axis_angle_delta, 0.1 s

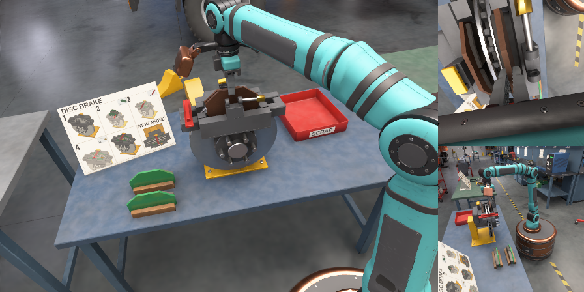R 630 270 399, -1 0 -100, -100 0 1, 8. Base. Camera -136 391 861, 74 -6 -67, -16 -98 -10

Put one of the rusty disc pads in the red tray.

position: 0.0 0.0 8.3; rotation: 0.13 -0.99 0.08 0.5; gripper: 0.0
base: 0.0 0.0 0.0
